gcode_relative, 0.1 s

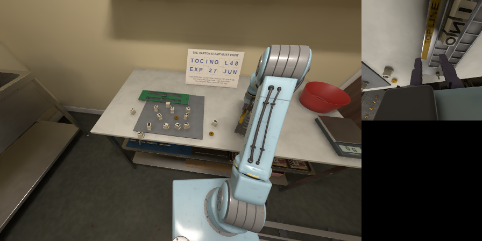R 552 -226 891, 1 0 -100, -22 -98 0, 33. Base. Camera 16 182 1451, 63 -2 -78, -4 -100 0

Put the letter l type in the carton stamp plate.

G91 G1 X-4.1 Y22.5 Z-0.1 A0.0 B0.0 C7.5 S32.7
